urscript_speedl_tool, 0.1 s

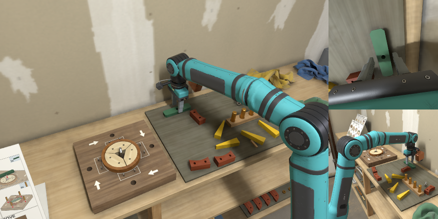R 54 805 925, 0 100 0, -44 0 90, 48. Camera 1710, -1 67 75, 100 1 0

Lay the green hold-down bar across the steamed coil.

speedl(in_tool([-0.009, 0.002, 0.030, 0.00, 0.00, 0.00]), a=5)
rq_move(143)
